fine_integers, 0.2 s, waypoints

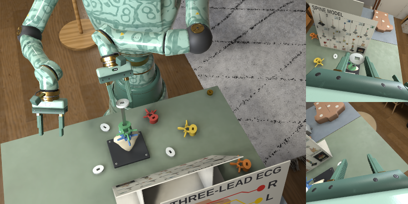R 595 -170 216, 64 9 -77, 15 -99 0, 61. L 503 74 342, 59 34 -73, 49 -87 -1, 44. Base. Camera 1144 300 1218, -59 -11 -80, -19 98 0
59489,-17021,21616,-29000,-2149,-10563,6064,50331,7410,34175,-26601,-6933,-10531,4450,0,0,0

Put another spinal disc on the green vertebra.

59461,-17030,21650,-28995,-2149,-10573,6063,50818,7416,33880,-26602,-6904,-10631,3466,12,-5,0
